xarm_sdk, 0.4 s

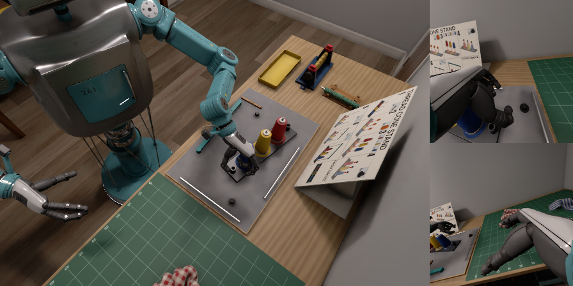R 448 -205 209, 10 86 -50, 99 -12 0, 96, tips 15 -12 123, 21 106 124, 4 106 125. L 626 211 118, 33 -39 -86, -76 -65 0, 32, tips 15 -14 114, 16 -78 113, 6 -43 74. Base. Camera 878 -73 860, -44 33 -84, 59 81 1
right.set_servo_cartesian([447.9, -205.1, 209.2, -179.6, -59.9, 82.7])
right.set_gripper_position(850)
right.move_thumb(15.0, -12.0, 123.1)
right.move_index(21.2, 105.6, 124.2)
right.move_middle(4.1, 106.3, 125.3)
left.set_servo_cartesian([626.2, 211.4, 118.4, -179.9, -30.9, -49.8])
left.set_gripper_position(280)
left.move_thumb(15.4, -14.2, 113.9)
left.move_index(15.6, -78.4, 113.3)
left.move_middle(5.9, -43.3, 73.9)
base.move(0.0, 0.0, 0.0)

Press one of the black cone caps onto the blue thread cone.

right.set_servo_cartesian([447.8, -205.0, 209.3, -179.7, -59.9, 82.7])
left.set_servo_cartesian([633.1, 199.9, 84.6, -179.8, -31.3, -47.1])
left.set_gripper_position(234)
left.move_thumb(16.0, -17.5, 106.2)
left.move_index(16.4, -72.9, 107.4)
left.move_middle(5.9, -44.3, 74.3)
base.move(0.1, 0.0, 0.0)
